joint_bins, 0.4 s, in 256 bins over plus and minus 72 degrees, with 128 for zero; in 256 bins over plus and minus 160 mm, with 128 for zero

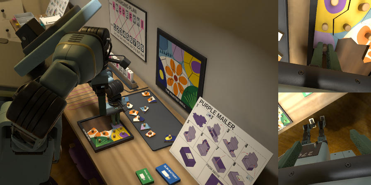R joints 3 136 59 123 147 -91 63, 255 -201 1294, 1 0 -100, 0 -100 0, 110. L joints 58 55 -67 119 59 -88 -18, 362 256 837, 0 1 -100, -98 -21 0, 11. Torso joints 483. Base. Camera 187 -1056 1873, 19 82 -54, 97 -22 0

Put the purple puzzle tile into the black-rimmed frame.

128 128 128 128 128 128 128 255 128 128 128 128 128 128 128 48 128 128 128 128
